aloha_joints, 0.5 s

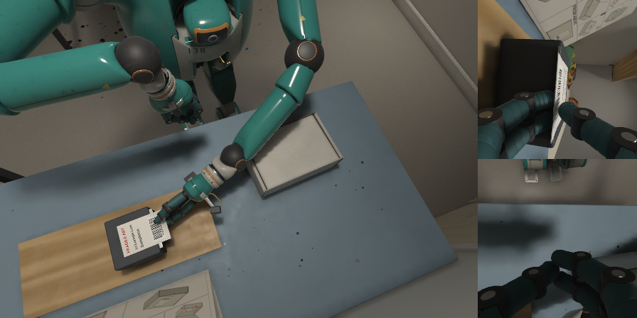R joints 81 73 -61 136 98 -77 -6, 314 -140 168, 0 23 -97, 4 97 23, 0, tips 0 -7 145, 12 3 146, -12 3 146. L joints 81 7 -90 56 -132 -15 28, 501 -301 87, 22 -96 -18, 2 -18 98, 2, tips 0 10 145, 12 -10 146, -12 -10 146. Torso joints 479. Base. Camera 644 -191 742, -29 19 -94, 44 90 4
[1.418, 0.114, -1.571, 0.985, -2.295, -0.253, 0.488, 0.02, 0.000, 0.010, 0.145, 0.012, -0.010, 0.146, -0.012, -0.010, 0.146, 1.416, 1.272, -1.069, 2.378, 1.707, -1.343, -0.107, 0.00, 0.000, -0.007, 0.145, 0.012, 0.003, 0.146, -0.012, 0.003, 0.146, 0.479, 0.000, 0.000, 0.000]

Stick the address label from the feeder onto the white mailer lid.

[1.438, 0.136, -1.562, 1.028, -2.283, -0.217, 0.490, 0.00, 0.000, 0.009, 0.145, 0.012, -0.006, 0.145, -0.012, -0.005, 0.145, 1.416, 1.271, -1.069, 2.378, 1.707, -1.343, -0.106, 0.00, 0.000, -0.005, 0.144, 0.012, 0.001, 0.146, -0.012, 0.001, 0.146, 0.479, 0.000, 0.000, 0.000]
